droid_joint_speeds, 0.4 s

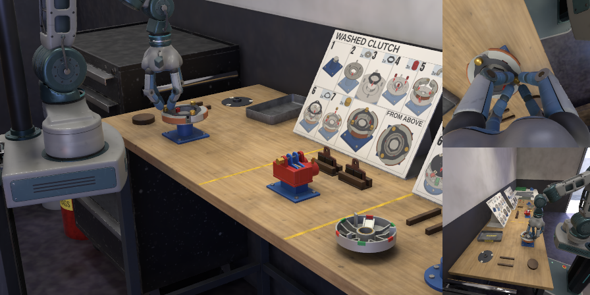R joints -93 79 -2 130 0 52 -108, 320 231 102, 0 0 -100, -52 85 0, 19, tips 0 -19 158, 19 0 158, 0 19 157, -19 0 158. Torso joints 586. Base. Camera 27 -1599 654, 22 91 -35, 97 -25 -5

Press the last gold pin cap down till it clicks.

[0.01, 0.00, 0.03, 0.02, 0.00, -0.05, -0.01, 0.89, 0.000, 0.009, 0.000, -0.008, 0.000, 0.000, 0.000, -0.007, 0.000, 0.007, 0.000, -0.002, 0.000, 0.000, 0.000, 0.000]
